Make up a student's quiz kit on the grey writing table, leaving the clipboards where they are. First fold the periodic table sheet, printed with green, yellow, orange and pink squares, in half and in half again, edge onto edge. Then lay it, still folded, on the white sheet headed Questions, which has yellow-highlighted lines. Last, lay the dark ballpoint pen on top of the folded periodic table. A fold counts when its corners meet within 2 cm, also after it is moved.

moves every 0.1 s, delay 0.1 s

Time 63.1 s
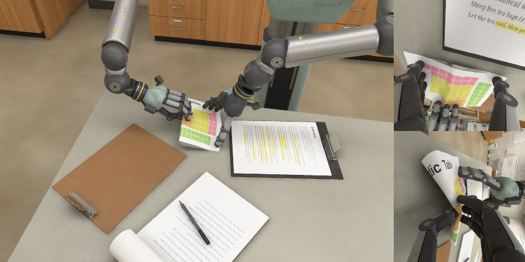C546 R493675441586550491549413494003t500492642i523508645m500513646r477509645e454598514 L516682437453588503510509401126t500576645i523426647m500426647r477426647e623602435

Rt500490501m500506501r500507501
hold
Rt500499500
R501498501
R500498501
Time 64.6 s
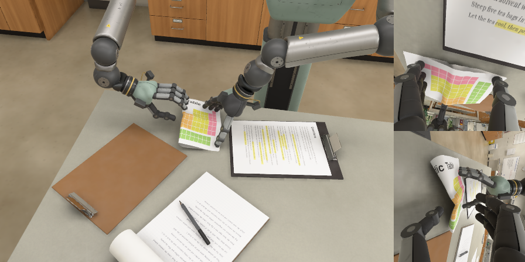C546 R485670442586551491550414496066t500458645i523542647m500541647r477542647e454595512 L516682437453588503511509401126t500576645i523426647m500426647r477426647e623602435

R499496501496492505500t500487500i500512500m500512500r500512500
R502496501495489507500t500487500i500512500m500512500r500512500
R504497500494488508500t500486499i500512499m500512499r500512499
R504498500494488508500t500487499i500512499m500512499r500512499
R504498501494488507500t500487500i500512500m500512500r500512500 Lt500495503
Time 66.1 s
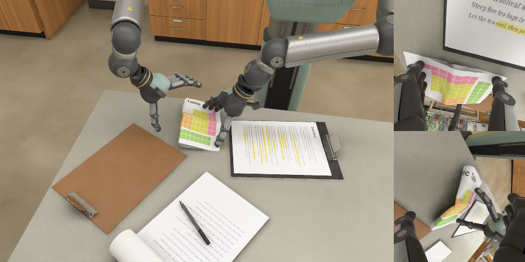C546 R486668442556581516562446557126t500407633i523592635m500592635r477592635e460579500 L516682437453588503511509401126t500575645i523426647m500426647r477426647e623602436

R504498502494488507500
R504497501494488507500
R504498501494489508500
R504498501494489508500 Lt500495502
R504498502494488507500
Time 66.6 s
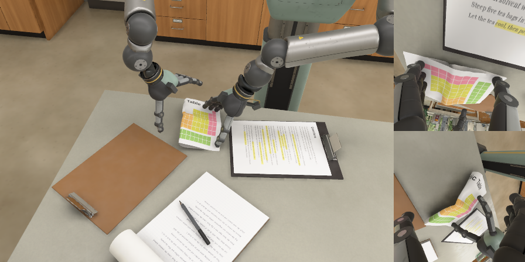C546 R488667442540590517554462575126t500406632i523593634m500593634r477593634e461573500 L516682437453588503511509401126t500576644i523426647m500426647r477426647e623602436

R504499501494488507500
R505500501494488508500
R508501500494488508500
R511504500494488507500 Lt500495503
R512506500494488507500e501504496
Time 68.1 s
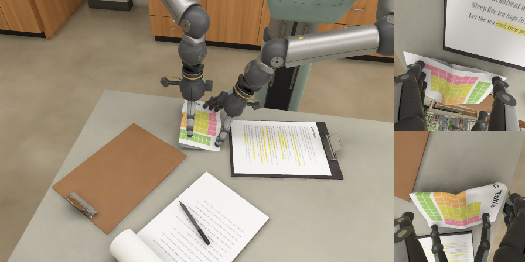C546 R498674441500600501509499600126t500406632i523593634m500593634r477593634e463571497 L516682437453588503511509401126t500575645i523426647m500426647r477426647e623602436

hold
L501504501502500500500
L502504502501500500500
L502505502500500500500
L502505502500500500500
hold
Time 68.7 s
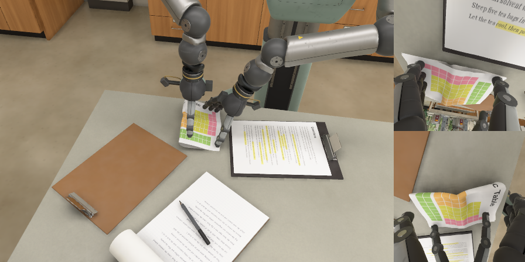C546 R498674441500600501509499600126t500406632i523593634m500593634r477593634e463571497 L516682437453588501511507401126t500576645i523426647m500426647r477426647e623602436

L502503501501500500500
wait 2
R500501500500499500500
R498504500500498500500 Lt500497502
R495507500500497500500 L501504502
R494509499500497500500
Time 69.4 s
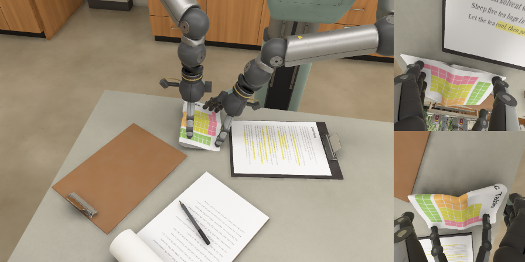C546 R498676441500600501507499600126t500406632i523593634m500593634r477593634e463571497 L516682437453588500511506401126t500575645i523425646m500426647r477426647e623602436

R494511500e498510499 Lt500497501
R494512501500499500500e497514500 L502504501502500500500
R494512501e497514500
R494512502e497511501
R495510502500500500500e499510499 Li500502501
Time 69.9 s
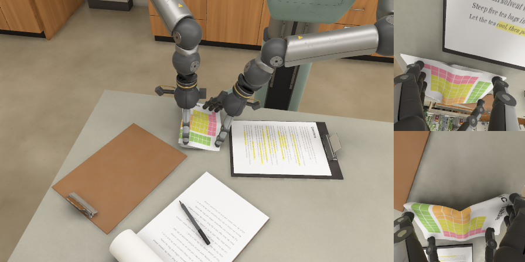C546 R494682441500600501505499600126t500406632i523593634m500593634r477593634e462576497 L516682437453588500511506401126t500576645i523425646m500426647r477426647e623602436

R496509502
R498507501
R498505501
R499503501e499508500
R500502501e499510500
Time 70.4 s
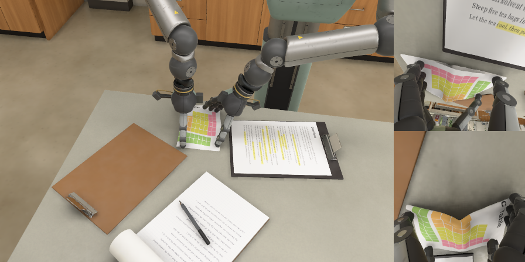C546 R491687441500600501504499600126t500406632i523593634m500593634r477593634e461580497 L516682437452588500511506401126t500576645i523426646m500426647r477426647e623602436

hold
hold
Li500502501
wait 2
Rm500501500 L503501501i500503501
L506498500
L512491499
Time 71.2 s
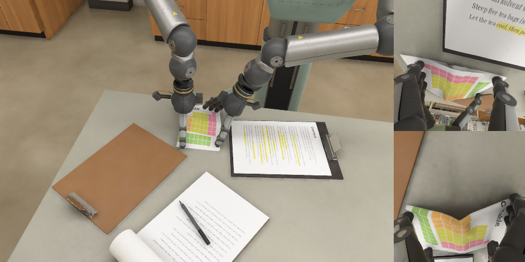C546 R491687441500600501504499600126t500405632i523593634m500593634r477593634e460582498 L516682437453588501511506401126t500575645i523426647m500426647r477426647e623602436

L518483498i500501500
Rm500499500 L525477496t500501500i500499500
L531475496t500502499i500498499
L536475495
L537475495t500502499
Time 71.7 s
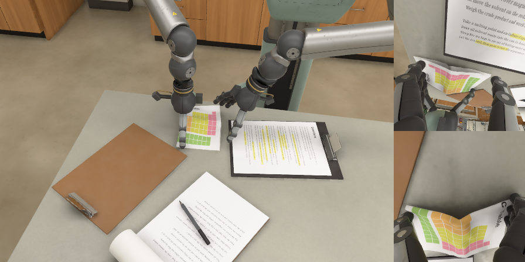C546 R491687441500600501505499600126t500405632i523593634m500593634r477593634e460582498 L526674435453588501511507401126t500574646i523427647m500426647r477426647e634597432

Rt500501501 L535477495
L532478495
L524485497
L516489498
L508495500
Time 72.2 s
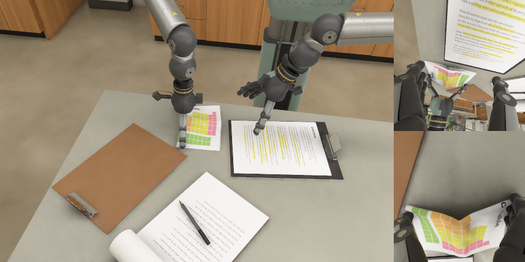C546 R491687441500600501505499600126t500405632i523593634m500593634r477593634e460582498 L544662432452588501511508401126t500576645i523426646m500426647r477426647e652591429

hold
hold
hold
Rt500502501
R501501501 L502499501
R501502501m500501500
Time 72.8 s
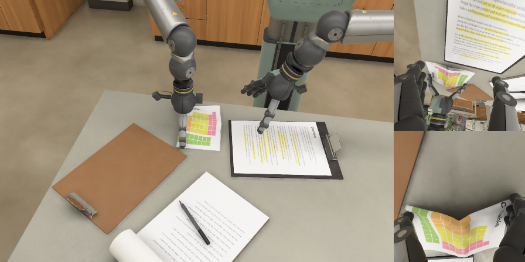C546 R491687441500600501505499600126t500405632i523593634m500593634r477593634e460582498 L545661432453588502511508401126t500576645i523426646m500426647r477426647e653591429

R501503501
R501504501
hold
R501504502
Rt500502501i500499501r500498501
R501505502t500504503i500497502m500498501r500497502
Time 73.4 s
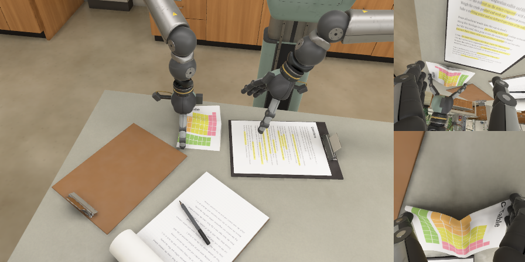C546 R491688441500600500505500600126t500405631i523594634m500594634r477593634e460582498 L546661432453588502511508401126t500576645i523426646m500426647r477426647e653591429

R501504502t500510507i500494504m500495503r500494504
R501503502t500517510i500490505m500491505r500490506
Rt500521512i500489506m500489506r500488507
R500503502t500521511i500489506m500489506r500487507
Rt500520510i500491505m500491505
R501505503t500519509i500491504m500491504r500489505
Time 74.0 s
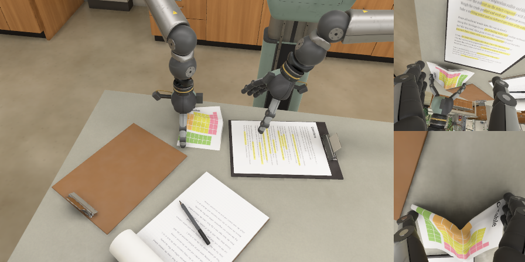C546 R492686440500600500505500600126t500413637i523585639m500587638r477587638e460582498 L546661432453588502511508401126t500576645i523426646m500426647r477426647e653591429

R501505504t500518508i500492504m500492504r500490505
R500505504
Rt500516507i500494503m500494503r500492504
R500506503r500492504
Rt500515506i500495503m500495503
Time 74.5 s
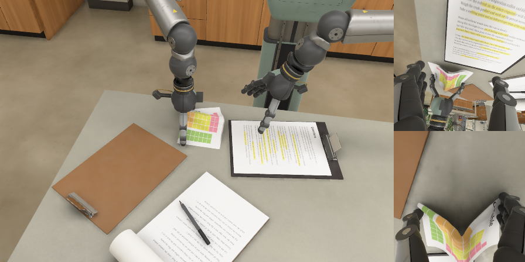C546 R492685440500600499505501600126t500420641i523579642m500581641r477581641e460582499 L546661432453588502511508401126t500576645i523426646m500426647r477426647e653591429

Rt500515506i500494503m500495503r500492504
Rt500517507i500492504m500492504r500490505
Rr500490505
Rt500513506m500494504
Rt500513506i500492505m500492505r500489506
Ri500492505m500491505r500489506
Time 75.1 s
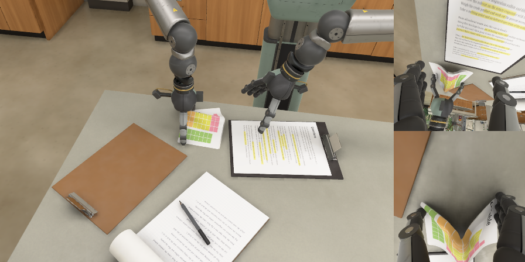C546 R492685440500600499505501600126t500424643i523575644m500577644r477577643e460581499 L546661432453588502511508401126t500576645i523426646m500426647r477426647e653591429

Rt500509504i500494503m500493503r500491504
Rt500506503i500496502m500495502r500493503
Rt500505502i500497501m500497501r500495502
R499510503r500495502
R500507503t500512505i500494502m500494503r500492503
R500504503t500520507i500489503m500489504r500487504
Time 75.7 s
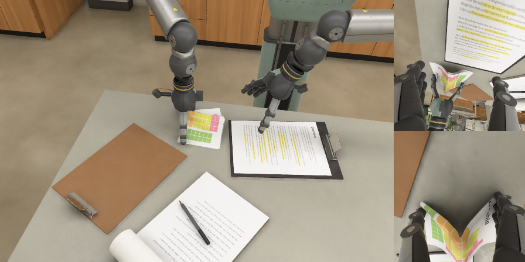C546 R492684441500600500505500600126t500424644i523573647m500575646r477575646e460581499 L546661432453588502511508401126t500576645i523426646m500426647r477426647e653591429

R500502502t500529508i500485504m500485505r500483505
R499502503t500528506r500484504
R500503504m500491502
R501503504t500518502i500495501m500494501r500492501
R500502504t500516501i500495500m500496500r500494500
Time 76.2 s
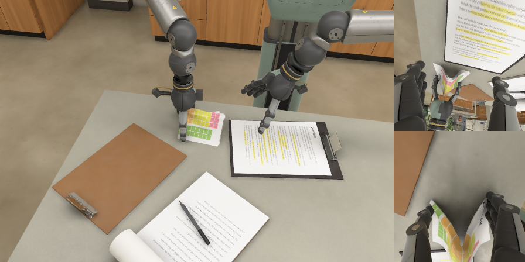C546 R491683440500600499505501600103t500441650i523560650m500561650r477561650e460581500 L546661432453588502511508401126t500576645i523426646m500426647r477426647e653591429

Rt500515500i500495500m500496500r500494500
R500502504t500514499i500495499m500495500r500495500
R502502504t500514498i500495499m500494499r500494499
R501501504t500513497i500494498m500494498r500494498
Rt500512496i500494498m500493498r500493498
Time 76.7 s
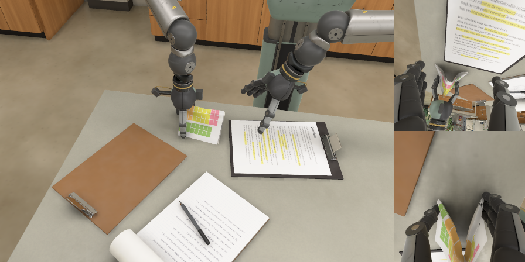C546 R491683440500600499505501600083t500453650i523552650m500554650r477552650e460581500 L545661432453588502511508401126t500576645i523426646m500426647r477426647e653591429

Rt500512496i500492498m500493498r500492498
R502501501t500512496i500491498m500491498r500490498
Rt500512496i500489498m500489498r500489498
R501500501t500514495i500483497m500483497r500483497
R501500501t500508497i500487498r500487498
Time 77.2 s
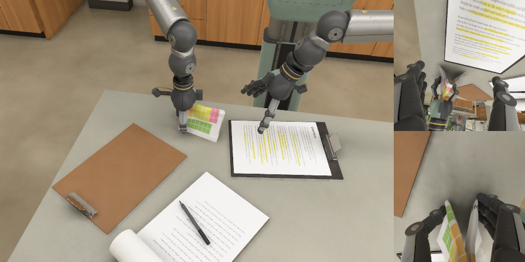C546 R491684441500600501505499600054t500470645i523540647m500541647r477539647e460581499 L545661432453588502511508401126t500576645i523426646m500426647r477426647e653591429

R501501501t500503499i500491499m500491499r500491499
R501502501t500499501i500495500m500495500r500495500
R501502501t500498502i500497501r500497501
R501503501t500497502
R501503500m500499501
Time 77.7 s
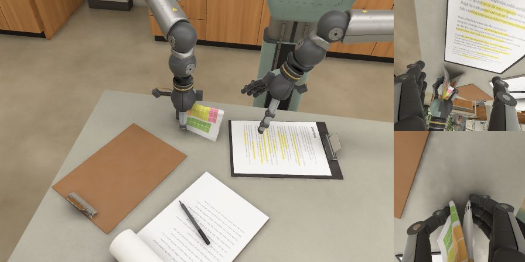C546 R491684441500600501505499600034t500476643i523527646m500528645r477525645e460581499 L546661432453588502511508401126t500576645i523426646m500426647r477426647e653591429

R501502500m500499501
hold
Rt500497501
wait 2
R501501500t500498501i500498500m500499500
Rt500501500i500496500m500497500r500497500
R501500500t500505499i500495499m500495499r500495499
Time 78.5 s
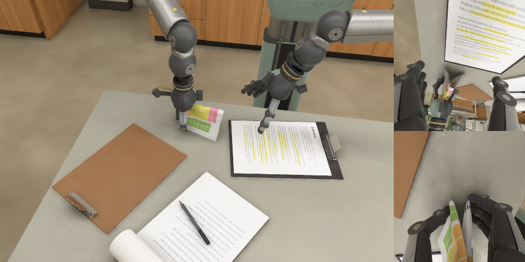C546 R491684441500600501505499600034t500476643i523526646m500527646r477525646e460581499 L545661432453588502511508401126t500576645i523426646m500426647r477426647e653591429

R501499500t500507498i500494499m500494499r500495499
R501498501t500507498i500495499m500494499r500495499
R501497501t500506499i500496500m500496500r500496500
R501496501t500505500i500496500m500496500
R501496501t500504500m500496500r500497500
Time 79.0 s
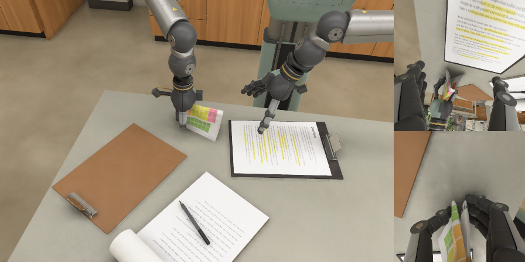C546 R491684441500600501505499600020t500483642i523519646m500520645r477518645e460581499 L545661432453588502511508401126t500576645i523426646m500426647r477426647e653591429

R501497501t500504500i500496500r500497500
R501497501t500504500i500496500m500496500r500496500
R501497501t500504499i500496499
R502497501t500504499i500496499m500496499r500496499
Rt500504499i500496499m500496499
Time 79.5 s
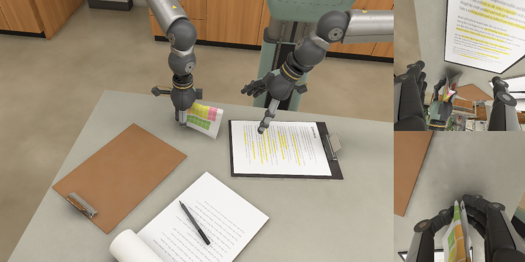C546 R491682441500600501505499600010t500488642i523514645m500516645r477514645e460581499 L545661432453588502511508401126t500576645i523426646m500426647r477426647e653591429

Rr500497500
hold
Rt500502500i500498500m500498500r500498500
Rt500502500i500498500m500498500r500498500
Rt500503500i500498500m500498500r500498500
Ri500498500m500498500r500498500
Ri500498500m500498500r500498500
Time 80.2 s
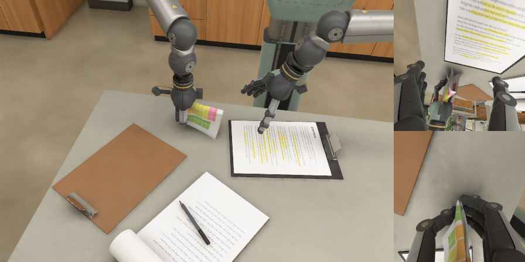C546 R491682441500600501505499600003t500491642i523510645m500511645r477510645e460580499 L545661432453588502511508401126t500576645i523426646m500426647r477426647e653591429

Rt500503499i500497500m500497500r500497500
hold
Rt500503499m500497499
Rt500503499i500498499m500497499r500498499
hold
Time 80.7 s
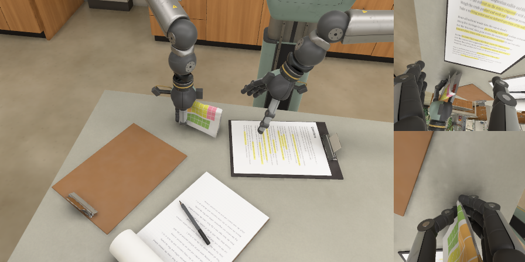C546 R491682441500600501505499600000t500493642i523507645m500510645r477506645e460580499 L545661432453588502511508401126t500576645i523426646m500426647r477426647e653591429

Rt500504499
Rr500499500
Rm500496499
Ri500498500
Rr500499500
hold
Rm500495499r500498500
hold
R501497501t500504499 Lt500498500i500503500m500503500r500503500
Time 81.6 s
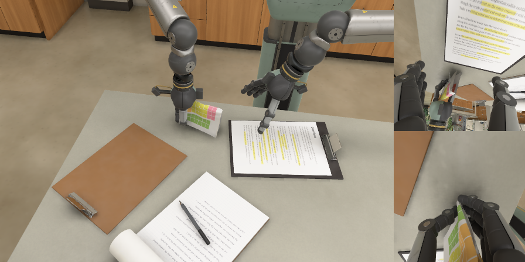C546 R491682441500600501505499600000t500493642i523506645m500511646r477505645e460580499 L545661432453588502511508401126t500576645i523426646m500426647r477426647e653591429

R502493501t500505498i500498499 L501499500498503501500t500494500i500506500m500506500r500506500e501495500
R504488500m500495498 L501499499496507501500t500491500i500509500m500509500r500509500
R507482500501501499500i500497499 L501498498495511501500t500489500i500510500m500510500r500510500
R509479500502504498500m500494498 L502498497493514501500t500490500i500511500m500510500r500510500
R510483500503508497500 L502499496492515501500t500492500i500511500m500511500r500510500
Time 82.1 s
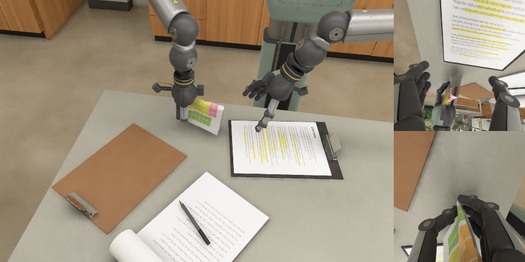C546 R493678441501600502505498600000t500493643i523506645m500510646r477504645e460579500 L545661431452588502501503400114t500567645i523436647m500435647r477435647e654589429

R510490500505511495500 L501498496492516501500t500494500i500511500m500511500r500510500
R510495500506514493500 L501498496491517501500t500494499i500511500m500511500r500510499
R510498501506516492500e502500495 L501499497491517501500t500493499i500512500m500511500r500510499
R510498502506516492500 L501499497492516501500t500493500i500512500m500511500r500510500
R510497501506516493500r500499500 L501497497492516501500t500492500i500512500m500511500r500510500
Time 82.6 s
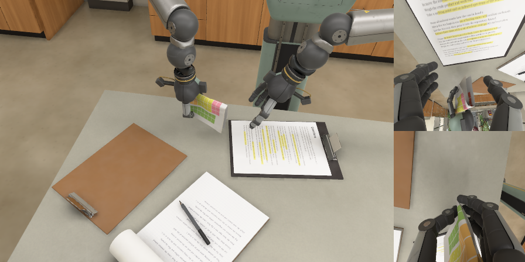C546 R498673441512599509526488596000t500493643i523505645m500510646r477504645e461578498 L545661429451587503471487405088t500557645i523452647m500451647r477450647e654586429

R509498502506515493500 L502498497492516501500t500491500i500511500m500512500r500511500
R510498502506516492500 L502498496491517501500t500490500i500512500m500512500r500512500
R510498502506516492500 L501499496491517501500t500490500i500512500m500512500r500512500
R510498501506516492500t500506498r500499499 L501498497492516501500t500490500i500512500m500512500r500512500
R510498501506516492500 L501498497492516501500t500490500i500512500m500512500r500512500
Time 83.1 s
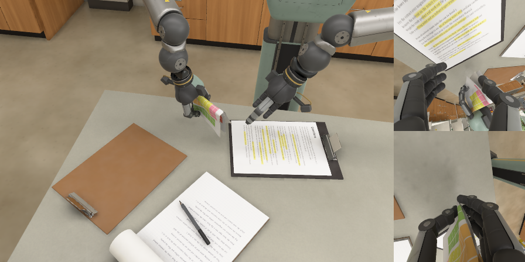C546 R503672441530594514550472582000t500493643i523505645m500510646r477504645e460581499 L545660426451587504444473422060t500546645i523469647m500468647r477466647e654583430

R509499502506515492500 L501498497492516501500t500490500i500512500m500512500r500512500
R510498502506515492500r500499500 L502499497491517501500t500489500i500506500m500506500r500512500
R510498502506516493500 L502498497491517501500t500488500i500506500m500506500r500506500
R510498502506516493500 L501498496492516501500t500487500m500504500r500505500
R510498503507515492500i500498500m500493498 L501498497492516501500t500487500
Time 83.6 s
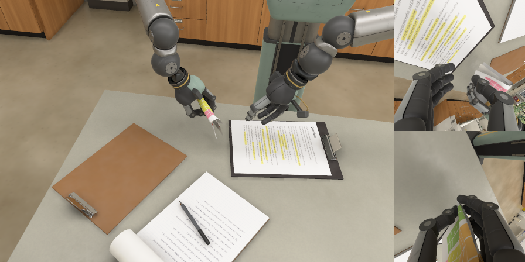C546 R508671441547587513566455560000t500494643i523505645m500511647r477504645e458585502 L545660424451587506424461448032t500532645i523483647m500482647r477482647e653579430

R510498502506516492500 L501498497492516501500t500495499i500502499m500502499
R510499502506516492500 L501498496492516502500t500490497i500505498m500506498r500507498
R510498502506516492500t500506497r500498499 L502499496492517501500t500497500i500500499m500501500r500501500
R510498502506516492500i500498499 L502498496491517501500t500497500i500499500
R510498502506515493500 L501498497492516501500t500493498i500502499m500503499r500503499
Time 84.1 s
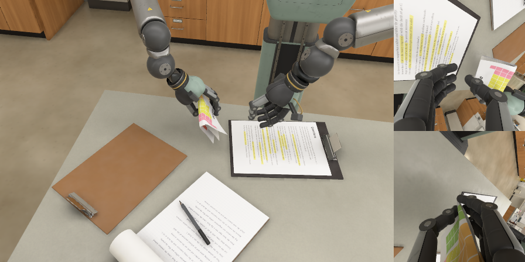C546 R513671442563578506572439533000t500494643i523505645m500511647r477503645e455591509 L545659422452587507413454480014t500519644i523488646m500487646r477487646e652576430

R510498503506515493500 L501499497492515501500t500499500i500498501m500498500r500499500
R511498503506516492500r500499500 L499499497493514501500r500498500e492492502
R510499503506516492500 L496501499494512501500t500501501i500498501m500497501r500497501
R509499503506515492500 L490504501496508501500
R508501502505513493500 L486508503498503500500
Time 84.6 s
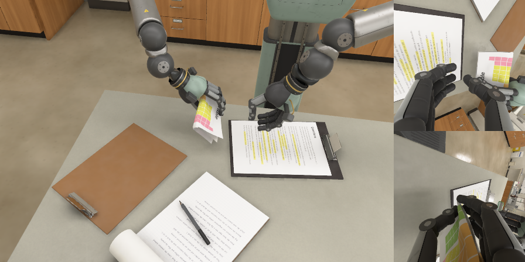C546 R518670442573568495568427504000t500494643i523504645m500511647r477503645e453595519 L544659420453588508413452512014t500517644i523485646m500485646r477486646e649572431

R506507502503510495500 L483509504499501500500
R502512502502506497500 L482509504
R498515502e502501498 L482509504
R495516502500501500500 L482510504
R493514502 L483509504
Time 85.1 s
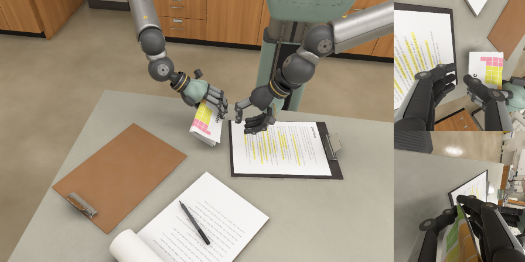C546 R520675443578562487561421489000t500494643i523504645m500511647r477503645e452597523 L535664421453588508414452515014t500517645i523485646m500485647r477485647e639576432

R493512503 L485508504
R495508502 L489505503
R497504502 L494503502
hold
L501500501
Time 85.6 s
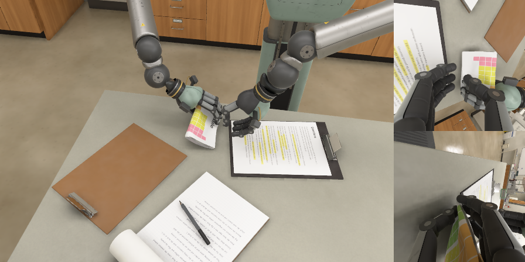C546 R516681444577562486561421489000t500494643i523504645m500511647r477503645e452598523 L527669422453588508414452515014t500517645i523485646m500485647r477485647e632580433

hold
hold
L497500502
L492502502500501500500
L486504502
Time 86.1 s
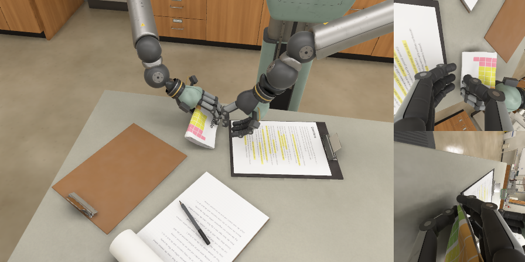C546 R516681444577562486561422489000t500494643i523504645m500511647r477503645e452598523 L526669423453588508414452515014t500517645i523485646m500485647r477485647e631580433

L482505503500501500500
L480505503500502500500
L480506503
L484507503
L488509503
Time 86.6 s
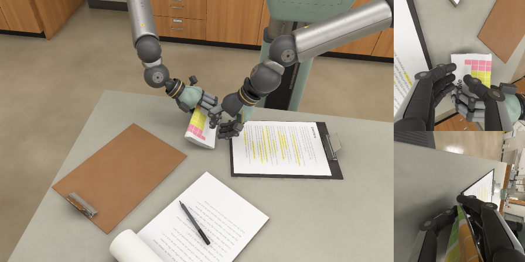C546 R516681444577562486561422489000t500494643i523504645m500511647r477503645e452598523 L516672424453588510414452518014t500517645i523485646m500485647r477485647e620583437

L490510502500501501500
L492511502
L494512502
L495511503
L497508502
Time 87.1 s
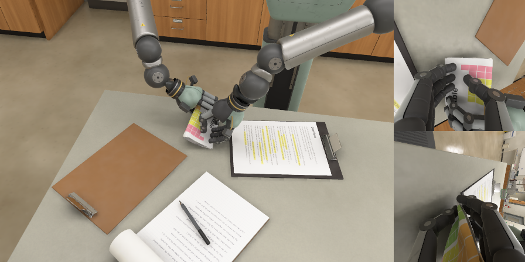C546 R516681444577562486561422489000t500494643i523504645m500511647r477503645e452598523 L510678424453588510414452518014t500517645i523485646m500485647r477485647e613588439

L500505502
Rm500492497 L501502501
hold
hold
L501500500r500499500
L501502500
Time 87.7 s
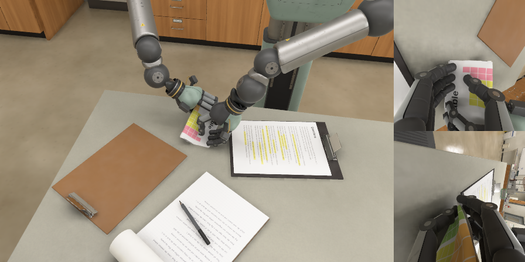C546 R516681444577562486561422489000t500494643i523504645m500511647r477502645e452598523 L509681425453588510414452518014t500517645i523485646m500485647r477486646e612590440

L501503501
R502499501 L501503501r500498501
L501503501r500497501
L501504501
Li500498501r500496502
Li500497501m500498501r500495502
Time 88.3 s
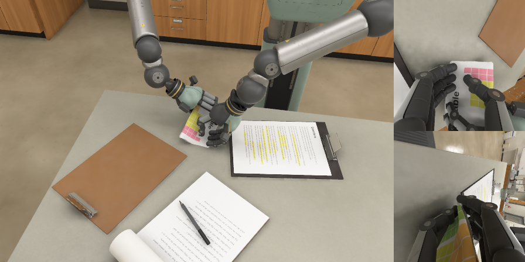C546 R516681443577562486561422489000t500493643i523504645m500511647r477502645e452598522 L509682425453588510414452518013t500517645i523487646m500486646r477488645e612591440

Lr500494503
Li500496501m500497501
Lr500493503
Li500495502r500493503
Rm500493498 L501504501m500497502
Rt500499500i500505501m500499499r500506501 Li500495502m500496502r500492503
R501498501t500487502i500515502m500509500r500517502
Rt500480502i500520502m500515500r500519502 Li500494502r500492503
Rt500480501i500517501m500515500r500519501 Lr500492503
Rt500487500 Li500494502m500496502r500492503
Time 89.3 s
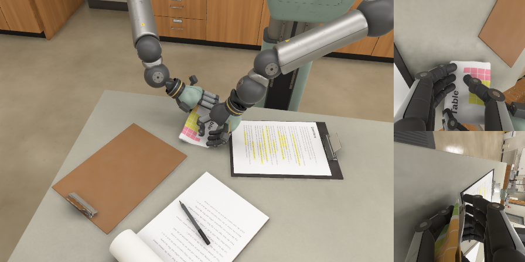C546 R516681444577562486561422489021t500481645i523519647m500519647r477517647e452598522 L509682425453588510414452518013t500517645i523486646m500486646r477486647e611591440

hold
Rt500493501 Li500494502r500491502
Rt500493501 Li500493502m500496502
R499500501t500492502
R498499501t500492502
R498498501t500491502
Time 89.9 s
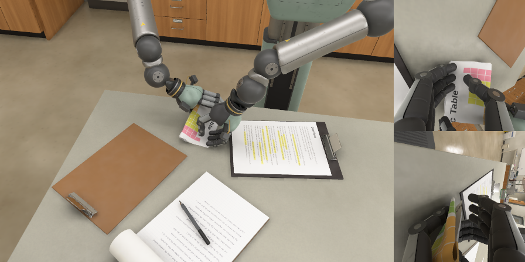C546 R516680444577562486561421489033t500476644i523526647m500526647r477526647e452598522 L509682425453587510414451518014t500517645i523486646m500485646r477486647e611591440

R498498501
R499498501t500492501 Li500493502
R498497501t500491501i500502500m500501500r500502500 Lm500495502r500491502
R496495501t500488501i500506500m500505500r500505500 Li500492502
R492493501t500485500i500509500m500508500r500508500
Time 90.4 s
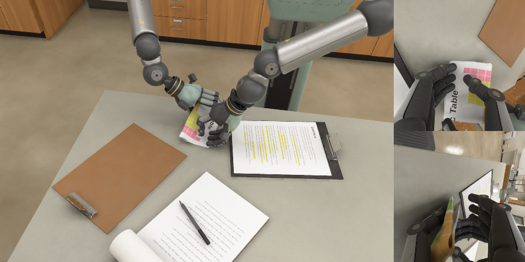C546 R515679444577562487561421489039t500470645i523526647m500526647r477526647e452598523 L509682425453587510414452518014t500517645i523486646m500485646r477485647e611591440

R487489500t500485500i500508500m500508500r500508500
R483486500t500488499
R482483501t500498500 L502505501
R481482501t500506500 Lm500496502
R480483500t500508500
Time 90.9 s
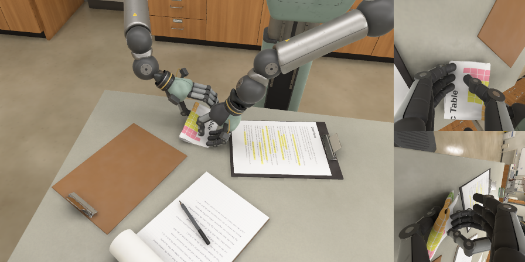C546 R508673444577562486561422489063t500455645i523535647m500535647r477535647e452596526 L509682425453587510414452518014t500517645i523485646m500485646r477485646e611591440

R480483500t500501500i500506500m500506500r500506500 L502504501
R482484500499498501500t500495500i500510500m500510500r500509500
R484486500498495503500t500490500i500512500m500512500r500512500 L502505501r500492502
R490490499496491505500t500489500i500511500m500511500r500511500 Li500493503r500493503
R494494498495489507500 Lm500497502
